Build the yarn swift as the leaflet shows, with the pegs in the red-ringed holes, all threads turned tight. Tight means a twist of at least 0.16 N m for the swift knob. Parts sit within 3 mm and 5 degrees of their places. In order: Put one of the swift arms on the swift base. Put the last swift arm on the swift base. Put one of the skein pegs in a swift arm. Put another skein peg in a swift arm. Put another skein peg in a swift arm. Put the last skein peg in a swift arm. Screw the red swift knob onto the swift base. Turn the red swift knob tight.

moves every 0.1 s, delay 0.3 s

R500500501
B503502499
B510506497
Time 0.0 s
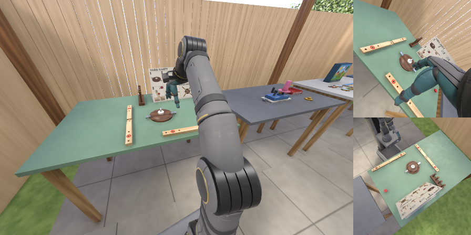C534 R495556362500600500456500590080t513490603i518589604m503590605e521555278

B521512493
B532518489
B542524486
R499500501 B549528484
B555531482
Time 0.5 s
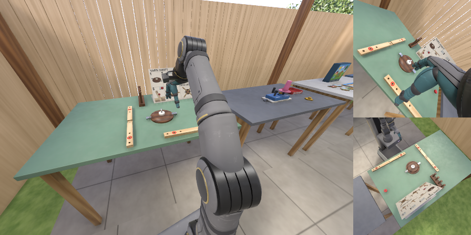C534 R494556362500600500456500590080t513490603i518589604m503590605e522555278

B559533480
B562535480
B561535480
B559533481
B554530482
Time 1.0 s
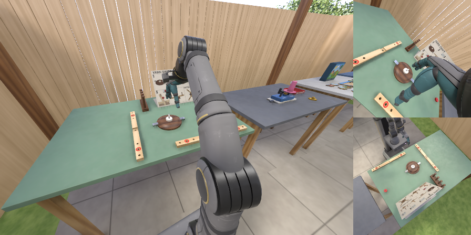C534 R495556362500600500456500590080t513490603i518589604m503590605e524555276

B548527484
B539523487
B530517490
B519511493
hold
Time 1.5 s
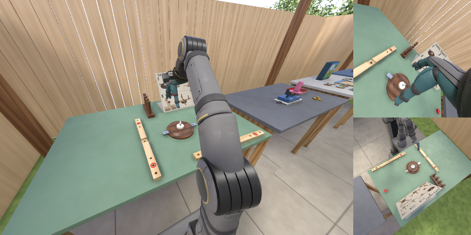C534 R495556362500600500456500590080t513490603i518589604m503590605e523555277

hold
hold
hold
hold
hold
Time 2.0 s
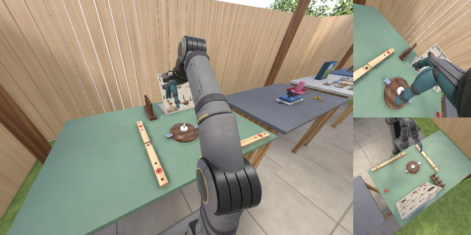C534 R495556362500600500456500590080t513490603i518589604m503590605e521555279

R492494501500494500500t500502501i500498501m500497500
R482491502500487500500t500508501i500492501m500492500
R471496504500478500500t500511501i500489501m500488500
R464506505500471500500t500512500i500488500m500488500
R462521505500467500500t500511500i500489500m500488500
R463532504500465500500t500503500i500498500m500499500
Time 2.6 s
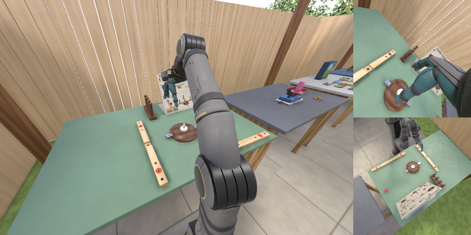C534 R492554362500600500450500586076t513495604i518583606m503584605e520555280

R466542503500464501500t500515500i500491500m500494500
R469547503500464501500t500504500i500497500m500496500
R471552503499463501500t500511499i500494499
R473554503500464500500t500497500i500501500m500499500
R474556503500463500500
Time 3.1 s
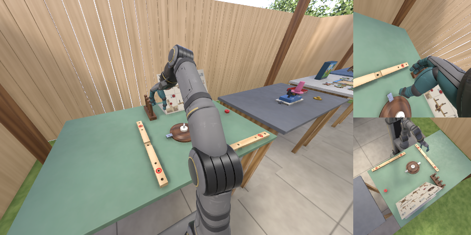C534 R478563364500600500418500557048t513510605i518570606m503572605e518557286

R475556502500464500500
R476556503500463501500
R477555502500463501500
R478554502500463501500
R479553502500464500500
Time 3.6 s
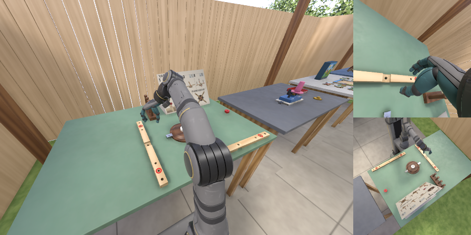C534 R468584364500600500401500513047t513510605i518569606m503570605e516558291

R481548502500467500500
R483541502500472500500
R489528501500481500500
hold
hold
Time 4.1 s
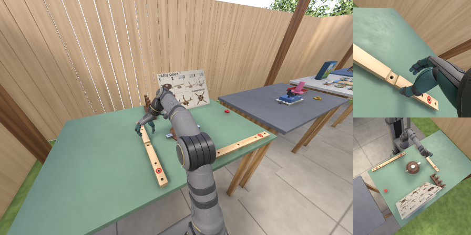C534 R460604365500600500406500466047t513509605i518569606m503570605e512564303

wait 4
R501499501
hold
hold
hold
R501504501t500502500i500498500m500497500
R502509501t500504500i500496500m500495500
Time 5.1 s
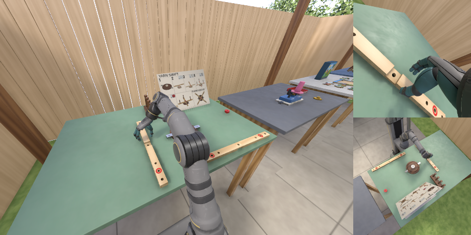C534 R457609365500600500411500455047t513509605i518569606m503570605e509568308

R502514501t500505500i500495500m500495500
R501516501t500504500i500495500m500495500
R501515500t500504500i500494500m500495500
R500512500t500504500i500494500m500495500
R500508500t500504500i500494500m500495500
Rt500505500i500499500m500495500
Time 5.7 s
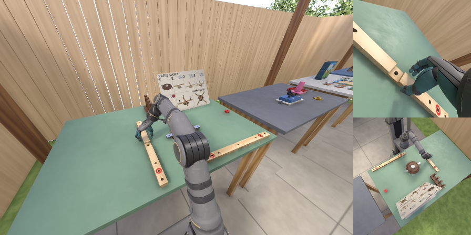C534 R458613365500600500411500455038t513514605i518565606m504564605e510568308

Rt500502500m500499500
Rt500509498i500493498m500497499
Rt501518495i500486496m500494497
Rt502525492i499483495m500491497
hold
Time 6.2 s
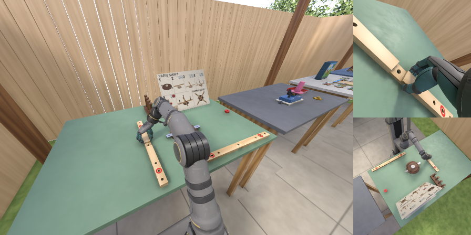C534 R458616366500600500411500455029t513518605i518559605m504559606e510568308

Ri499483495m500491497
R501499501499500500500
R500494501493500497500
R500488502488500494500
R502482502488501494500
R507479502492503496500
R521474504497509498500
R537470508499515500500
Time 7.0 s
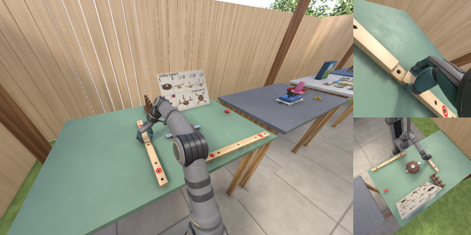C534 R458615366502600495411500455026t513519604i517558605m503558605e509570310

R552468513500522500500
R562468518500526500500
R566471525500528500500
R567474532500528500500
R565478540500528500500
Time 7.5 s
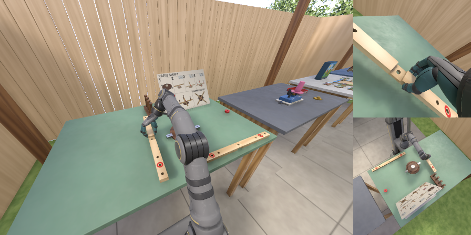C534 R466605368504599488406500466026t513519605i517558605m503558605e511569311

R563483544499527500500
R562490547499526500500
R561497545500525500500
R554503537500522500500
R544506527500518499500
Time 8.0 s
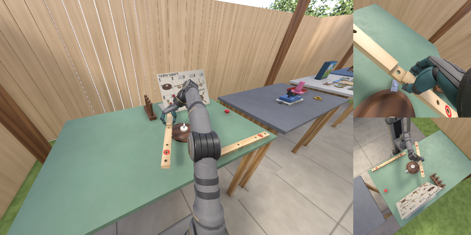C534 R491596380499599488400500502026t513519605i517558605m503558605e520570313

R528505515
R515504508500506500500
hold
hold
hold
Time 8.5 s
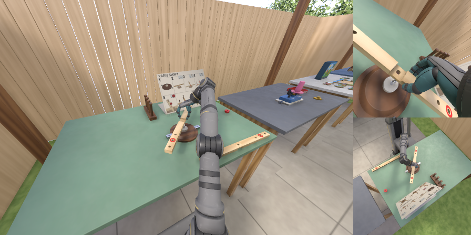C534 R510596393496599488404500529026t513519605i517558605m503558605e528582324

hold
hold
hold
R499499499
hold
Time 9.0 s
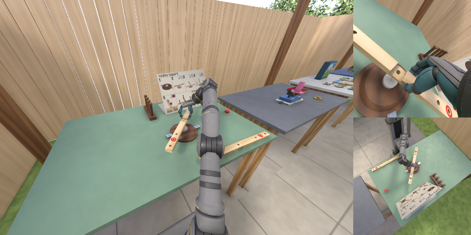C534 R511597394496599488405500532026t513519605i517558605m503558605e529582324

hold
hold
hold
R501502500
R502504501
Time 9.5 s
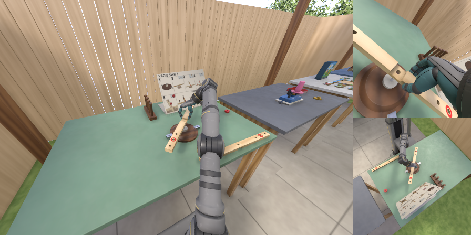C534 R511597394496599488405500531026t513519605i517558605m503558605e529581323

R502506501
R501507500
R501508500
R500507500
R500508500
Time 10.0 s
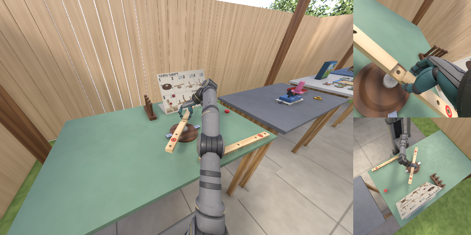C534 R511598394496599488405500532026t513519605i517558605m503558605e529581323

R500507500
R500508499
R500507500
hold
R500503500
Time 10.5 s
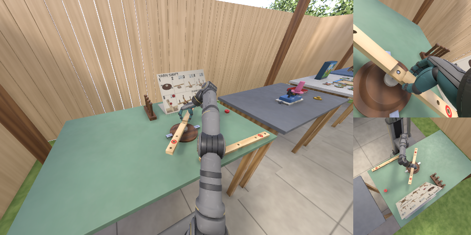C534 R511601394496599488405500531026t513519605i517558605m503558605e528578321

hold
hold
hold
hold
R500500500501499499500
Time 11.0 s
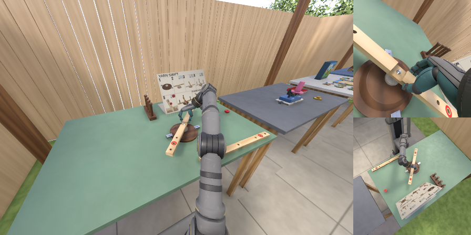C534 R511603394496599488405500531026t513519605i517558605m503558605e528577320

R500502500
R500504499502499499500
R500505499502500499500
R500506499503500499500
R500506499503500499500
R500506500504500499500
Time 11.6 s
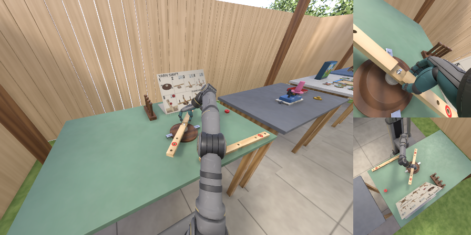C534 R511604394497599489405500531026t513519605i517558605m503558605e528577320

R500506500504500499500
R500505500
R500503500502500499500
Rm501492498
hold
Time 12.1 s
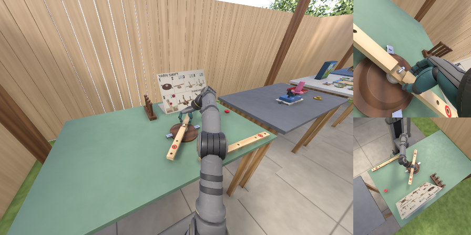C534 R512607394498600494405500531026t513519605i517558605m503558605e527573316

hold
Rt501519495i500487497m500494499
R500500500t500506499i500496499m500498499
R500499500t500499500i500501500m500501500
Rt500499500
R500498500t500498500i500502500m500502500
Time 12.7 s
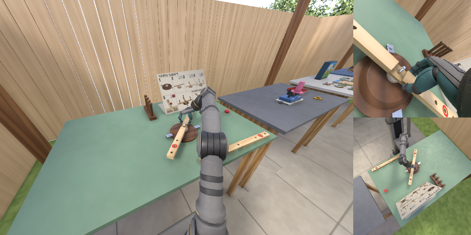C534 R512607394499600495405500531026t513519605i518558606m504558605e527572315

Rt500498500i500502500m500502500
Rt500495500i500506500m500506500
Rt500495500i500506500m500506500
hold
Rt500499500
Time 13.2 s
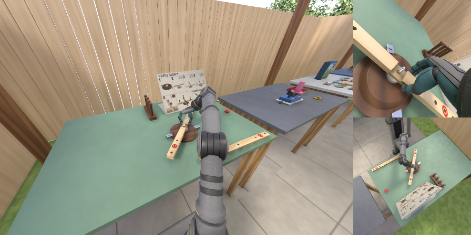C534 R511607394499600495405500531033t512516605i518561606m504561605e527572315

R500499500t500499500i500502500m500501500
R500494500t500497500i500503500m500503500
R500487500
R501482500
R504479499500501500500
R518479495501506500500
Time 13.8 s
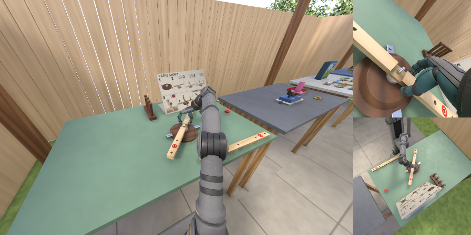C534 R511606394499600495405500531045t512510605i518568606m504568605e527572315

R533480489501510500500
R550483483501516500500
R561487478501519500500
R567492475501521499500
R569496471501522499500
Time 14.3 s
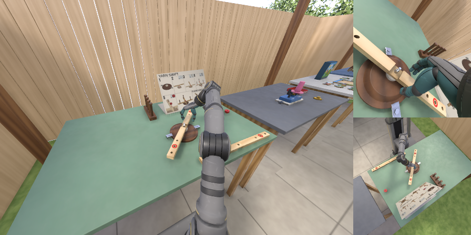C534 R517599393499600496407500536048t512509605i518569606m504569605e528572315

R569501468501521499500
R568504466500521499500
R567508464500521499500
R565512464500521499500
R564517464501521499500
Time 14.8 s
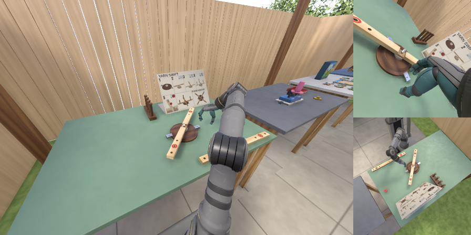C534 R542596383498600498420500560048t512509605i518569606m504569605e532564303

R564520466501521498500
R563523468500521498500
R561524470500521498500
R553522475500519499500
R542518480500515499500
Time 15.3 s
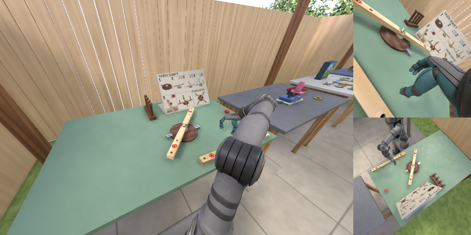C534 R567602370499600500440500580048t512509605i518569606m504569605e534560293

R527512488500510499500
hold
hold
hold
hold
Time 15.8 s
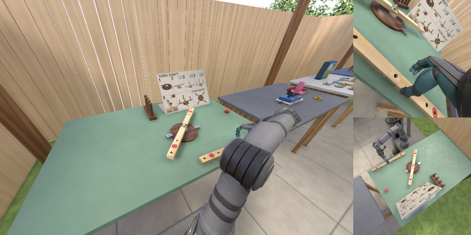C534 R585609362500600500458500591048t512509605i518569606m504569605e537560291

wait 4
R499499502
hold
hold
R500500501
hold
R500500500
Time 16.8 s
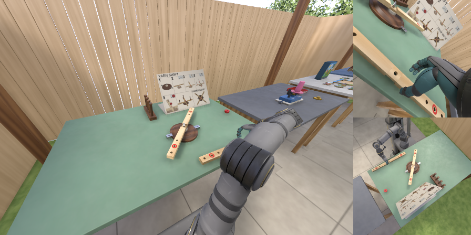C534 R586609362500600500459500591048t512509605i518569606m504569605e537560291

R500501500t500503500i500497500m500497500
R500505500t500506500i500495500m500495500
R500510500m500495500
R499514500t500504500i500495500m500495500
R499517500t500504500i500494500m500495500
R499516500t500504500i500494500m500495500
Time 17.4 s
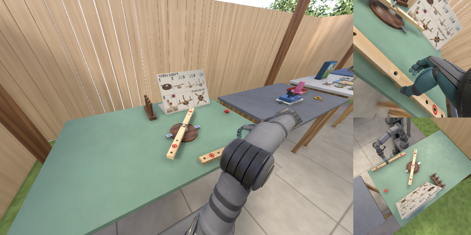C534 R586610362500600500459500591041t512512605i518566606m504566605e538560291

R500513501t500505500i500493500m500495500
Rt500505500i500498500m500495500
Rt501504499i500496499m500499499
R500502500t501514497i499490497m500496498
Rt502522493i499484495m500493497
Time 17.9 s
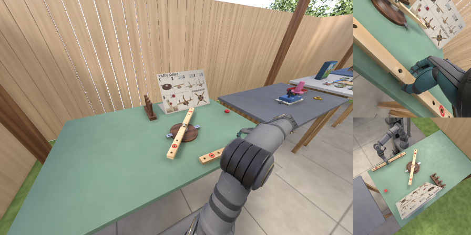C534 R586616362500600500459500591029t512517605i518559606m504559606e538560291

Rt502525492i499483494m500492497
Ri499482494
R500499501500500501500m500492498
R501495501497500507500
R501489502495500512500
R499482502495501512500
R494477503497502508500
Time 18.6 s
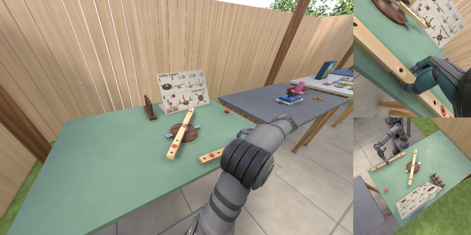C534 R586616362500600500459500591026t512519604i517558605m503559605e538560292

R480470507498506503500
R465464513499510501500
R451460519500514500500
R441460523500517500500
R435462526500519500500
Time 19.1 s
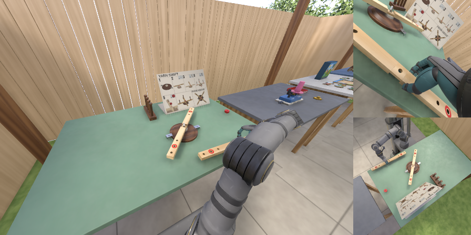C534 R584610362489599495461500592026t512519604i517558605m503558605e540562294

R432466529500520500500
R430474532501521501500
R429482534501522501500
R427492533501522501500
R426501530501523501500
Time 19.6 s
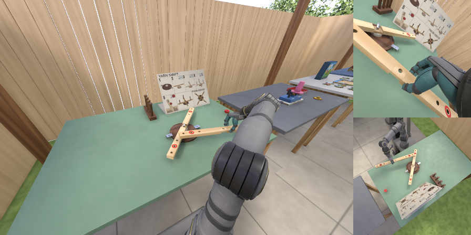C534 R563596370488599497481501598026t512519604i517558605m503558605e529557285

R425510524501524500500
R426516518501524500500
R435516512501521500500
R448514507501517501500
R467510504501511501500
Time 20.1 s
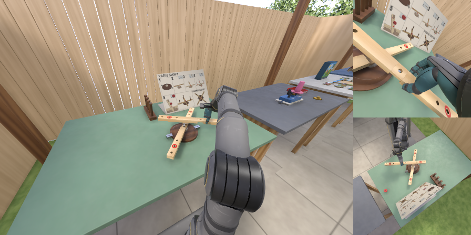C534 R536593382488599501510501599026t512519604i517558605m503558605e524555280

hold
R493502501
hold
hold
hold
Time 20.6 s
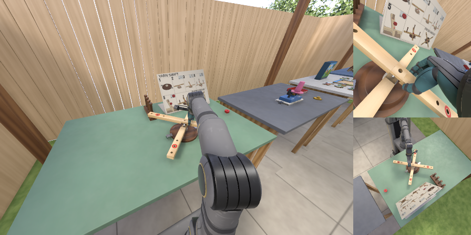C534 R517598385488599504531500595026t512519604i517558605m503558605e522555279

hold
Rt501524492
R501500500
hold
hold
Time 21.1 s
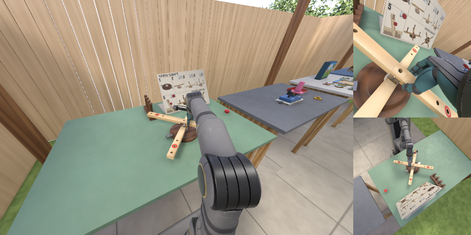C534 R516599385488599504532500595026t512519604i517558605m503558605e521555279

hold
R501502500499501500500
R501504501
R501506501
R501507501499501499500
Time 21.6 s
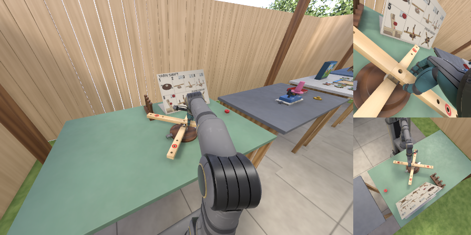C534 R516599385488599504532500595026t511519604i517557605m503558605e521555279

R501507501
R500507500
R500507500
R500506500
R500504500
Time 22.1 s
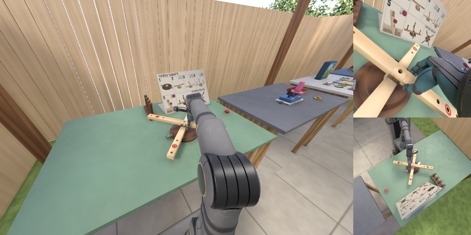C534 R517601385489599503533501594026t511519604i517557605m503558605e521555280

hold
Rt504525492i501483495
R500500501
hold
hold
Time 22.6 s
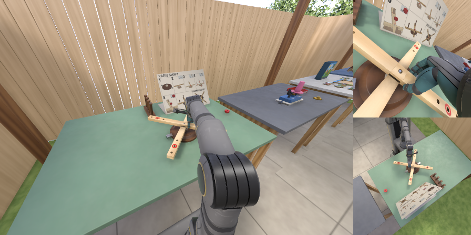C534 R517603385489599503533501594026t511519604i517557605m503558605e521555280

R501501501500502501500
R501503500500503501500
R501505500
R500505500500502500500
hold
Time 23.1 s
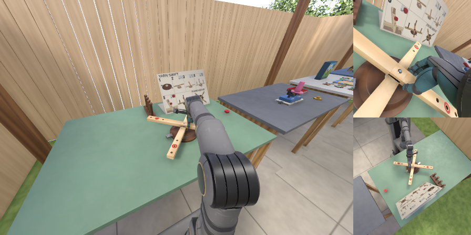C534 R517603385489599503533501594026t511519604i519557606m504558605e521555280

hold
hold
hold
R500500501t505525492
R501500502
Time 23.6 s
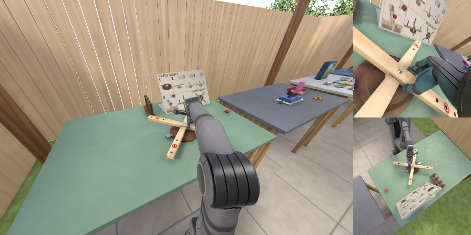C534 R517605385489599503536501593026t511519604i519557606m504558605e521555280

hold
hold
R500500500
R499501499
hold
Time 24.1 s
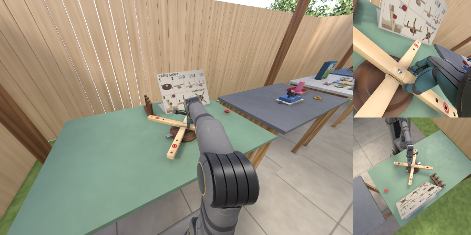C534 R517605385489599503536501593026t512519604i519557606m504558605e521555280

R500501500
hold
hold
R500500502500499500500
R500500503500498500500
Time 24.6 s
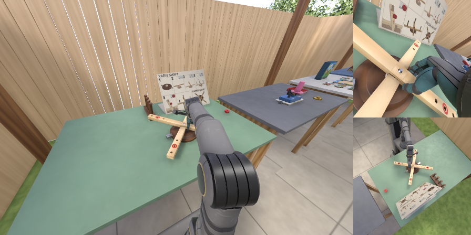C534 R517605385489599503536501593026t512519604i519557606m504558605e521555280

R501500503
hold
R501500500500500500500
R500500498500501500500
R500500499
